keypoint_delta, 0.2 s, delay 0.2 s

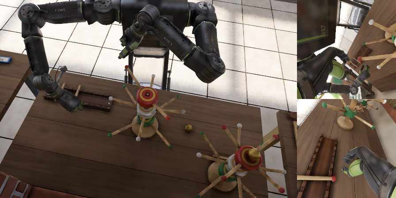R -315 996 565, 0 98 21, 86 10 -49, 15, tips 15 32 124, 24 62 125, 7 62 125, -10 40 66, -21 39 59. L -77 712 652, -65 64 -40, -13 -62 -78, 30, tips 15 -25 125, 23 -69 125, 6 -69 125, -10 -40 66, -22 -39 59. Base. Camera 1073, 4 85 52, 100 -5 0

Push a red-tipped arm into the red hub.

R495504601489507444488503465t500500500i500500500m500500500r500500500l500500500 L456581504469462515484475481t500500500i500500500m500500500r500500500l500500500 B500500500
